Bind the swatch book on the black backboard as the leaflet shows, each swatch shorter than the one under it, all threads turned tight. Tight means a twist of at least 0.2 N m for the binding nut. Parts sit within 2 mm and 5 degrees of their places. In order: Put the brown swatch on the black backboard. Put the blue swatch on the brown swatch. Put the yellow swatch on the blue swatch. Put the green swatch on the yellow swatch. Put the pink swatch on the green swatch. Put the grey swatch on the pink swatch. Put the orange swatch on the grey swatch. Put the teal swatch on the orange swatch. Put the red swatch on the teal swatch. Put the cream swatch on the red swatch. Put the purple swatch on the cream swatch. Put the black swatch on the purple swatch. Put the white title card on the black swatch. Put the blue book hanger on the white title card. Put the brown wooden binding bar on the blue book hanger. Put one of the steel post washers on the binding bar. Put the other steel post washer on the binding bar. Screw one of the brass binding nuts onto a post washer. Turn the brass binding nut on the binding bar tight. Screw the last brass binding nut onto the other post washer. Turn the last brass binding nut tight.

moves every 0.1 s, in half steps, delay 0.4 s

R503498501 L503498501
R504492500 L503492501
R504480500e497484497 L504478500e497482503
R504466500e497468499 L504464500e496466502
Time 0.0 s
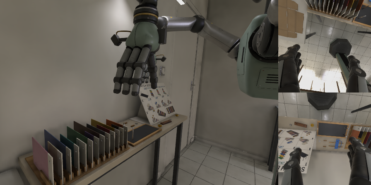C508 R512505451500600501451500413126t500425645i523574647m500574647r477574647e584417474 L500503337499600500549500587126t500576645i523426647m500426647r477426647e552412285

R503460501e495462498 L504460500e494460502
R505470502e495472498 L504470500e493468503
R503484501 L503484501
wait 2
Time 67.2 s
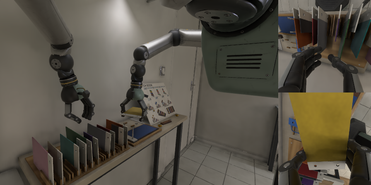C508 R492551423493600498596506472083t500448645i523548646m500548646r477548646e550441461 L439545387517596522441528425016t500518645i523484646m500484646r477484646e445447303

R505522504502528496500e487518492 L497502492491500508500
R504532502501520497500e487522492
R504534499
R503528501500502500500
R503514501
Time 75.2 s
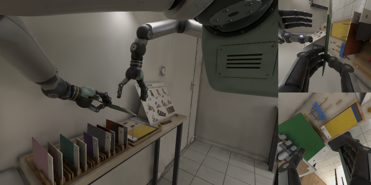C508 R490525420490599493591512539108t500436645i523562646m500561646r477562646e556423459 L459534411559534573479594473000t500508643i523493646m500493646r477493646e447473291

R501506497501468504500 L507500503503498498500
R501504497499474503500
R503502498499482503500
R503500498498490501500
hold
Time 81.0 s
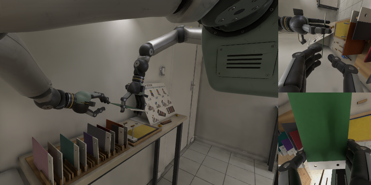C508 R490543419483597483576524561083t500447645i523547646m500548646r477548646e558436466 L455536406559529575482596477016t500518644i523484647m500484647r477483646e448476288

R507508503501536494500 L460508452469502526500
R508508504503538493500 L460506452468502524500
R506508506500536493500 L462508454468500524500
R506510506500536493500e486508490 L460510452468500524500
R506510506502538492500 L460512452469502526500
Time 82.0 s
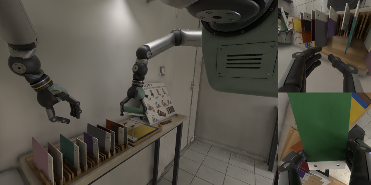C508 R492549422489599495599511497083t500447645i523547646m500548646r477548646e553441463 L430542378532585541447552433017t500518644i523484647m500484647r477483646e446451288

R505508504503536493500 L463512455471500525500e496498537
R505510504501536494500 L471510464476500518500e496508529
R506512506500534493500 L482506476483500514500e497508524
R505522504501528494500 L494502487490500507500
R504532502501520497500
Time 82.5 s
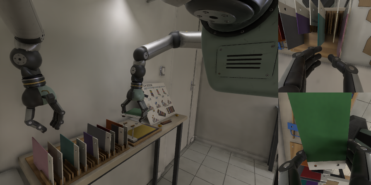C508 R493552424494600499593505462083t500447645i523547646m500548646r477548646e550444462 L418546365511598514439518423017t500518644i523484647m500484647r477483646e446446295

R506534501 L503498501
R503528501500502500500
R503516501
hold
hold
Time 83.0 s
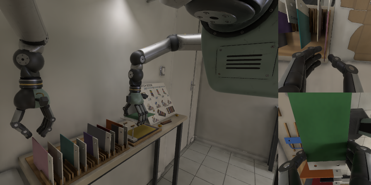C508 R493558425499600500578501438083t500447645i523547646m500548646r477548646e547450461 L413548358501600501438501422017t500518644i523484647m500484647r477483646e445446298

hold
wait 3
L503500501
R502502499503500501500 L504504499
R500506500504502502500 L504508499
R501508502504502502500 L503510498499500503500
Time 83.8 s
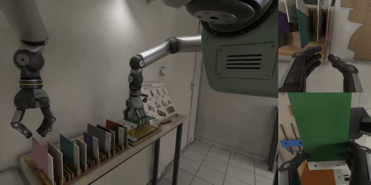C508 R493562425500600500578500437083t500447645i523547646m500548646r477548646e547453460 L413548358501600501438501422017t500518644i523484647m500484647r477483646e445446299

R503508501 L502508499
R503508501 L504508499
R503510501 L504506499
R502508499
R503506498
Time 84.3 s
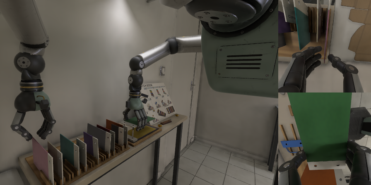C508 R493563425499600503577503437083t500447645i523547646m500548646r477548646e546453460 L413551358500600500438500422017t500518644i523484647m500484647r477483646e445447299

L503498501
hold
hold
R503500501495500503500 L503508501
R501504502491500508500 L503516501t500499500i500502500m500502500r500501500
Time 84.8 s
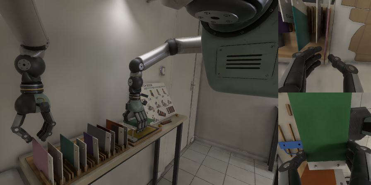C508 R493566425499600503577503437083t500447645i523547646m500548646r477548646e545455459 L413552358500600500438500422017t500518644i523484647m500484647r477483646e445448299

R501508502483500514500 L504518499t500496500i500505500m500505500r500504500
R502510499478500517500 L504514499
R504512499480500516500 Lt500496500i500505500m500505500r500504500
R503512501485500513500t500520499i500490500m500490500r500490500 Lt500496500i500505500m500505500r500504500
R503510498t500507500i500496500m500496500r500496500 Lt500496500i500505500m500505500r500504500
R502506499t500499500i500500501m500500501r500500501 Lt500496500i500505500m500505500r500504500
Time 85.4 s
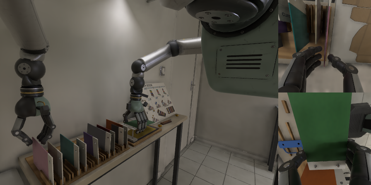C508 R492567425493600495577503437083t500447645i523547646m500548646r477548646e550457464 L413555358500600500438500422014t500517644i523485647m500485647r477484646e445450300

Ri500501500m500501500r500501500 Lt500496501i500505500m500505500r500505501
R503500501498500501500m500501500r500501500 Lt500501501
R504500499t500501501i500501500e500498500 Lt500501500i500500499m500500499r500505500
R506500498t500499500i500502500m500502500r500502500e496498498 Lt500491496i500505498m500505498r500503498
R505500497t500495500i500508500m500508500r500508500e499500498 Lt500481491i500509496m500509496r500507496
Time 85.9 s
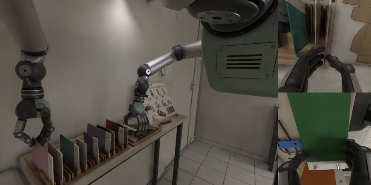C508 R492570424484598485577502436086t500445644i523548646m500549646r477549646e558462470 L413556358500600500438500422002t500512645i523492647m500492647r477490646e445450300

R503502498t500495500i500509500m500509500r500509500e499502498 Lt500475486i500513494m500512494r500510494
Ri500506500m500506500r500505500 Lt500477487m500512494
R503498501t500501500i500499500m500499500r500499500 L503496501i500513494m500513494r500511495
R503488501503500498500t500499500i500501500m500501500r500501500 L503486501
R503480501507500496500t500496500i500504500m500504500r500504500 L503468501
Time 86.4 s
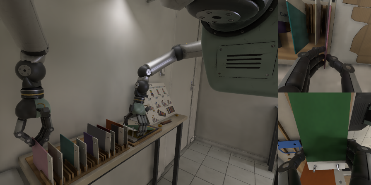C508 R493571424484597484577502436092t500442644i523552646m500552646r477552646e558461470 L413556358500600500438500422000t500511645i523494647m500494647r477494646e445450300

R503470501513498487500 L502440499r500510495
R504462502520498479500t500497500i500504500 L502416499
R503464501521498481500 L504398499
R503472501516500484500 L504394499
R504484502509500492500 L505412504502500499500e510460501
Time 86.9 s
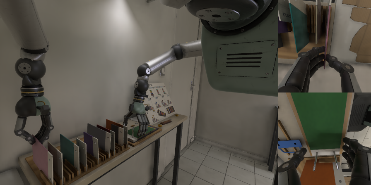C508 R493569424486598486577502436102t500439644i523558647m500558646r477558646e557460469 L413553358500600500438500422000t500509644i523494647m500495646r477495646e445449299

L508442504502500496500
L505468504
L504488502
hold
hold
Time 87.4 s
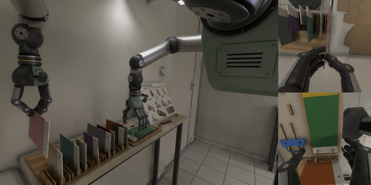C508 R493562424500600500578500437107t500436644i523562647m500561646r477561646e547453460 L413529358500600502438501422000t500509644i523495647m500494646r477494646e447438295

hold
hold
hold
hold
R503482501500498500500 L509498511507500496500
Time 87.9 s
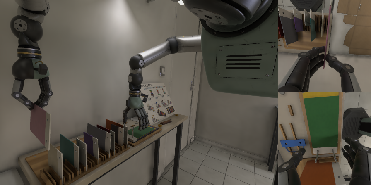C508 R493562425500600500578500437107t500436644i523562647m500561646r477561646e546453460 L413525359501600502438502422000t500509644i523495647m500494646r477494646e448436295

R502460499500494500500 L520500523513500491500
R501438497499486503500e507456500 L531504535520500484500
R501424494499476503500 L539506544526500478500
R498418494499468503500 L543508550529500475500
R498418494498464504500 L545508552530500477500
R499418496499464506500 L545508552530500477500
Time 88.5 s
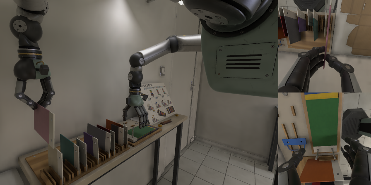C508 R493558425500600500579500439107t500436644i523562647m500561646r477561646e547450460 L415526361505600507438508422000t500509644i523495647m500494646r477494646e447437294

R499420496501464504500 L545508552532498476500
R498436494499464503500 L545508552532498476500
R498454494498464504500e511466495 L543510550531500474500e497538492
R499476496498464504500 L543510550531500474500e498538497
R501490497499464506500 L546508554532500476500
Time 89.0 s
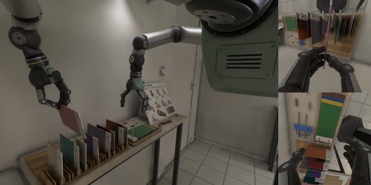C508 R492536423496600499593503464107t500436644i523562647m500561646r477561646e552435461 L426528375525591532443541429000t500509644i523495647m500494646r477494646e447446289

R499496496499464506500 L547510555532500476500
R499496496501464504500 L548510557532500476500
R499498496501462504500 L551510557532500476500
R500498493498462504500 L551510557532498476500
R501496494498464504500 L549512559530498477500
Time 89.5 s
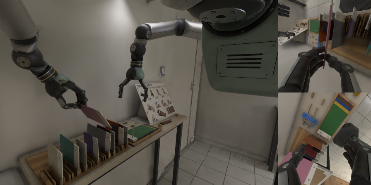C508 R491526421493600497600507498107t500436644i523562647m500561646r477561646e555427460 L438531390544571556457571444000t500509644i523495647m500494646r477494646e446457286

R499496496499466506500 L550512560530500477500
R499498496499466506500 L550512560531500474500
R501502497501464504500 L549512559529498475500
R499504496501464504500 L540508545524498482500
R499506496499464506500 L530504530518500488500i500513493m500514493r500510495
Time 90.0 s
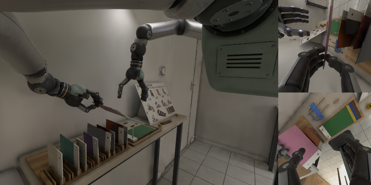C508 R490525420491599493594511533107t500436644i523562647m500561646r477561646e556426460 L451533406556541572475591468000t500509644i523495646m500494647r477494646e447473289

R499506496498464504500 L516502516510498493500
R501506497498466504500e497496495
R501504497499474503500
R502502496499482503500
hold
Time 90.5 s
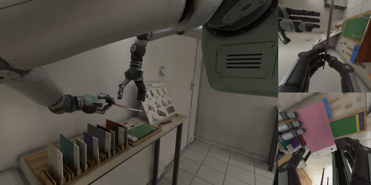C508 R489526419490599490577514562107t500436644i523562647m500561646r477561646e557425460 L461536419562512578493599490000t500509644i523495646m500494647r477494646e450490297

R503500501501498502500
hold
R503498501500500500500
hold
hold
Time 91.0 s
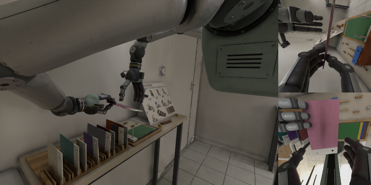C508 R489528418490599487561517577107t500436644i523562647m500561646r477561646e556424460 L462536420561510578494599491000t500509644i523495646m500494646r477493646e451491297

hold
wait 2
R504510499498500504500
R503522498495500511500
R503536493495502513500
R500544493495502513500t500505500i500498500m500498500r500497500
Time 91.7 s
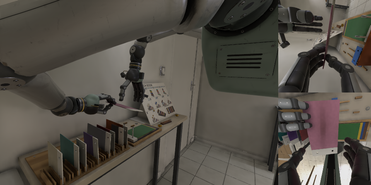C508 R488528418490599487561516577107t500436644i523562647m500561646r477561646e556424460 L462536420561511578494599491000t500509644i523495646m500494646r477493646e451491297

R499544491t500508500i500495500m500494500r500494500
R496536493
R497524495t500504500i500495500m500494500r500494500
R499516496498500501500t500497500i500495500m500496500
R502506499t500505502i500495501m500495501r500494501
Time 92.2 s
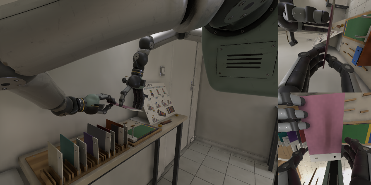C508 R488536417481597483560525576105t500438644i523561647m500561646r477560646e558431464 L462536420561511578494599491000t500509644i523495646m500494646r477493646e451491297

Rt500517502i500490501m500490501r500490501
Rt500527500i500487501m500486501r500486501
Rt500497500i500499500m500501500r500502500
Rt500504500i500499500m500497500r500495500
Rt500514500i500494500m500492500r500490500
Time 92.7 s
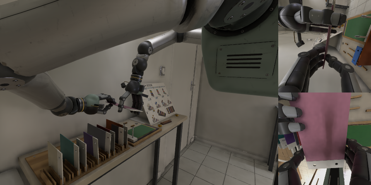C508 R487542416481597483560526576092t500443645i523554647m500553647r477552647e556435464 L462536420561511578494599491000t500509644i523495646m500494646r477493646e451491297

Rt500527499i500489500m500487500r500486500
Li500512495m500515493
Rt500527498i500487500m500486500r500484500
Rm500486500
hold
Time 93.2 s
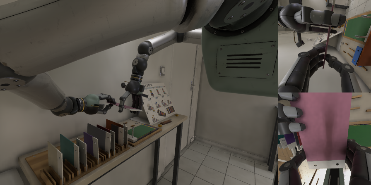C508 R487541416481597482560526576086t500446645i523550647m500550647r477549646e556435464 L462536420561510578494599491000t500509644i523495646m500494646r477493646e451491297

hold
Lt500484492i500509496m500512495r500508497
Lt500494498i500503499m500504499r500503499
Lt500501500i500499500m500499500r500499500
hold
Lt500500499m500499499
Lt500500499i500499499r500499499
Lt500502500i500497500m500497500r500497500
Lt500506500i500492500m500493500r500494500
Lt500508500i500492500m500493500
Lt500505500
Lt500502500
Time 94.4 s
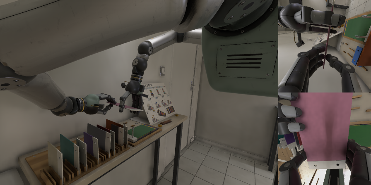C508 R487542416481597483560526576083t500448645i523548646m500548646r477548646e556435464 L462536420561510578494599491001t500512644i523494647m500492647r477491646e451491297

Lt500499500
L502498499t500500501i500498500m500498500r500498500
R508500504500502500500 L497494492e495490503
R512504511500504500500 L490492485t500501500e495486496
R514506514501512497500 L484492477494500506500e492478491
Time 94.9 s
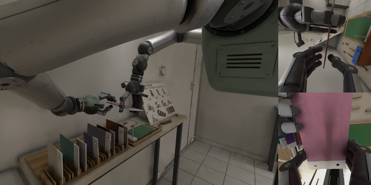C508 R487542416481597483560526576083t500448645i523548646m500548646r477548646e556435464 L462536420561510578494599491015t500518645i523485646m500485646r477486646e451491297

R513508513499520496500 L484494472486502512500t500498500i500502500m500502500r500501500e491468487
R511508509499528496500 L485498474478502517500t500496499i500501500e487454492
R507508507501534494500 L488502479473500521500t500499500m500501500e484446498
R506506506501538494500 L490504482471500525500t500497499i500502500m500502500r500502500
R505508504500538493500 L490504482469500526500t500500501i500501500m500501500r500501500
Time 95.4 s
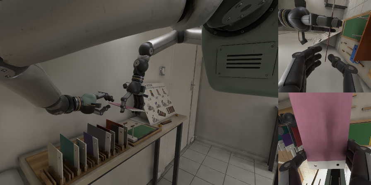C508 R489543418481597484565525572083t500448645i523548646m500548646r477548646e557436465 L459535416561515578491599488017t500518645i523484646m500484647r477484646e450488295

R506508506500536493500 L492504484469502526500m500500501
R506508506500536493500 L492504484468502524500t500501500m500499500
R507508503500536493500 L493504486468500524500
R508508504500536493500 L493504486469500526500
R506508506501536494500 L493506483469502526500
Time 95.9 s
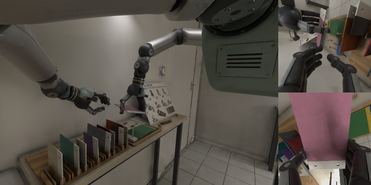C508 R490546420482598490586520546083t500448645i523548646m500548646r477548646e556438465 L455537411555546570472589464012t500516645i523486646m500486647r477486646e446474292

R506508506501536494500 L492506484468500524500
R505508504500536493500e486506490 L493508486468500524500
R505508504500536493500 L493510486469502526500e500462553
R506508506500536493500 L494510484469500526500e501460555
R506508506500538493500 L494510484468500524500
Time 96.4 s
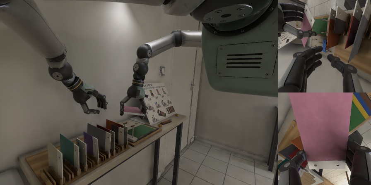C508 R491548421486599495598514514083t500448645i523548646m500548646r477548646e554442464 L451539406541575552454566441013t500516645i523486646m500485647r477486646e444462297

R505508504500538493500 L493510486470500523500
R506508506501536494500 L493510486471500525500
R506508506501536494500 L493512486469500526500
R507508503500536493500 L496512486470500523500
R505508504498536494500 L496508491476500518500
